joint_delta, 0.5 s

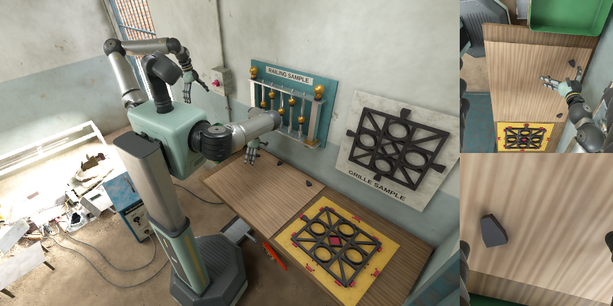R joints 79 9 -106 66 -69 -3 -45, 573 -53 66, 0 0 -100, -98 -21 0, 126, tips 0 -75 145, 23 101 131, 0 73 147, -23 103 129. L joints -17 135 40 119 -64 45 -33, 444 247 487, 5 -18 -98, 98 -17 8, 126, tips 0 76 145, 23 -74 147, 0 -74 147, -23 -74 147. Torso joints 841. Base. Camera -403 -732 1058, 57 53 -63, 61 -78 -10

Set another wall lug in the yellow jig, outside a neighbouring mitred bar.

R487471492453513503489500t500500500i500502498m500499500r500500500 B500500500
